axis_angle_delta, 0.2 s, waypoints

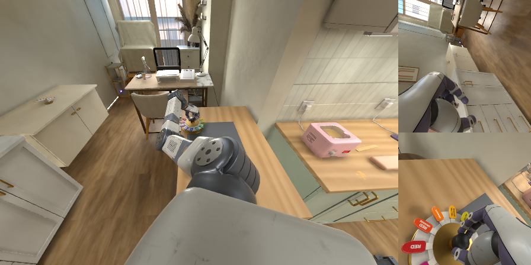R 343 -790 86, 0 -1 -100, -73 -69 0, 23, tips 18 27 124, 23 65 125, 6 65 125, -10 43 56, -22 42 51. L 481 339 324, 55 15 -82, -35 93 -6, 12, tips 15 -28 125, 16 -66 126, 7 -43 74, -10 -40 66, -22 -39 59. Base. Head -73 42. Camera 76 -80 640, 22 -71 -67, -96 -29 0

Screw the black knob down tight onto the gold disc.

right position: -0.1 0.1 0.0; rotation: 0.12 0.04 -0.99 4.0; gripper: 0.8; thumb: -0.1 3.3 -1.3; index: -0.2 -1.7 -0.6; middle: 0.0 -1.5 -0.7; ring: 0.0 0.0 0.0; little: 0.0 0.0 0.0
left position: -0.1 0.0 0.0; rotation: 0.46 -0.22 0.86 0.5; gripper: 1.2; thumb: 0.0 0.1 0.0; index: 0.0 -0.1 0.0; middle: 0.0 0.0 0.0; ring: 0.0 0.0 -0.1; little: 0.0 0.0 0.0
base: 0.1 0.0 0.0
head: 0.2 0.0
